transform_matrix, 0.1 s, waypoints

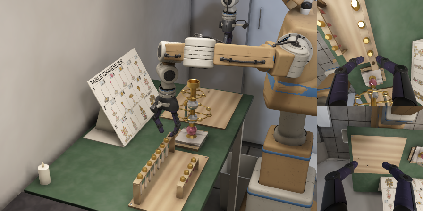R 340 -249 264, 0 0 -100, -1 100 0, 60, tips 0 -39 146, 0 38 147. L 418 309 129, 0 0 -100, 97 -23 0, 28, tips 0 22 146, 0 -22 147. Base. Camera -62 1595 934, 33 -83 -45, -93 -37 0
right matrix: -1.000 -0.008 -0.004 0.340 -0.008 1.000 -0.003 -0.249 0.004 -0.003 -1.000 0.264; gripper: 0.060; thumb: 0.000 -0.039 0.146; index: 0.000 0.038 0.147
left matrix: 0.232 0.973 -0.002 0.418 0.973 -0.232 -0.003 0.309 -0.003 -0.001 -1.000 0.129; gripper: 0.028; thumb: 0.000 0.022 0.146; index: 0.000 -0.022 0.147
base: 0.000 0.000 0.000

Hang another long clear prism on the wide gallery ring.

right matrix: -1.000 -0.007 -0.003 0.340 -0.007 1.000 0.002 -0.249 0.003 0.002 -1.000 0.264; gripper: 0.061; thumb: 0.000 -0.040 0.146
left matrix: 0.222 0.975 -0.007 0.417 0.975 -0.222 -0.001 0.311 -0.002 -0.007 -1.000 0.128; gripper: 0.029
base: 0.000 -0.001 0.000
